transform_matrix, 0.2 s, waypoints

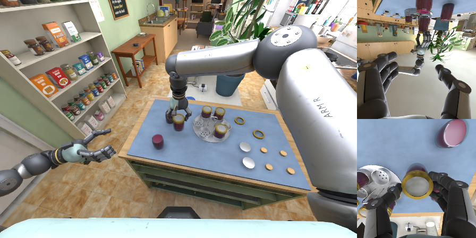R 581 4 1056, -1 -1 -100, 16 99 -1, 61, tips 0 -38 145, 23 33 146, 0 41 146, -23 32 147. L 395 298 1115, 44 -90 -2, 90 44 1, 83, tips 0 52 145, 23 -49 147, 0 -49 147, -23 -49 147. Base. Camera 134 4 1543, 67 0 -74, 1 -100 0
right matrix: -0.987 0.161 -0.006 0.581 0.161 0.987 -0.009 0.004 0.005 -0.010 -1.000 1.056; gripper: 0.061; thumb: 0.000 -0.038 0.145; index: 0.023 0.033 0.146; middle: 0.000 0.041 0.146; ring: -0.023 0.032 0.147
left matrix: -0.001 0.900 0.436 0.395 0.020 0.436 -0.900 0.298 -1.000 0.008 -0.019 1.115; gripper: 0.083; thumb: 0.000 0.052 0.145; index: 0.023 -0.049 0.147; middle: 0.000 -0.049 0.147; ring: -0.023 -0.049 0.147
base: 0.000 0.000 0.000

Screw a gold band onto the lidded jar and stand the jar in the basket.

right matrix: -0.965 -0.262 -0.003 0.572 -0.262 0.965 -0.012 0.005 0.006 -0.010 -1.000 1.079; gripper: 0.046; thumb: 0.000 -0.010 0.138; index: 0.023 0.019 0.144; middle: 0.000 0.024 0.144; ring: -0.023 0.017 0.143
left matrix: -0.001 0.900 0.436 0.398 0.021 0.436 -0.900 0.292 -1.000 0.008 -0.019 1.115; gripper: 0.084; thumb: 0.000 0.051 0.145; index: 0.023 -0.050 0.147
